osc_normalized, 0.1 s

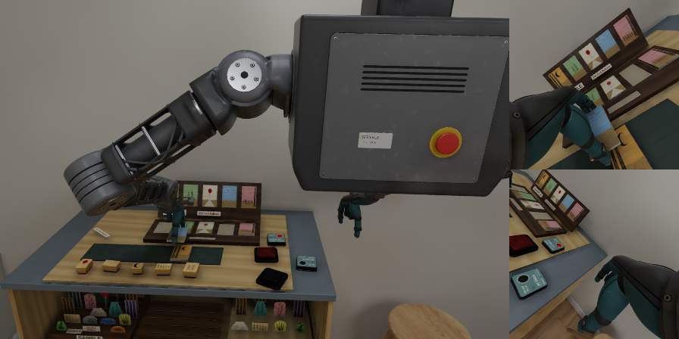R 394 -61 123, -1 0 -100, 94 34 -1, 53, tips 15 0 124, 15 93 125, 6 44 74, -10 40 66. L 417 492 66, 0 1 -100, -100 -5 0, 82, tips 15 2 126, 24 -97 127, 6 -94 125, -10 -43 56. Base. Camera -620 209 652, 95 3 -33, 4 -100 2

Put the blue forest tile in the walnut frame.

[0.000, 0.000, 0.000, 0.000, 0.000, 0.000, -0.11, 0.000, 0.000, 0.000, 0.000, 0.000, 0.000, 0.000, 0.000, 0.000, 0.000, 0.000, 0.000, 0.086, -0.123, 0.000, 0.000, 0.000, 0.000, -0.41, 0.000, 0.000, 0.000, 0.000, 0.000, 0.000, 0.000, 0.000, 0.000, 0.000, 0.000, 0.000, 0.000, 0.000, 0.000]
